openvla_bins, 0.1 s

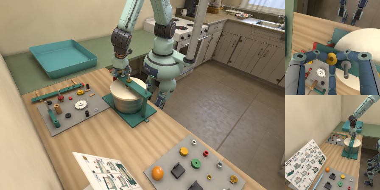R -139 -129 864, -18 50 85, 42 82 -39, 23, tips 0 -22 133, 19 8 132, -14 7 128. Base. Camera 661, 7 -76 -64

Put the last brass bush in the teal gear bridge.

128 128 128 128 131 128 15 128 126 129 131 130 130 125 129 130 128 128 128
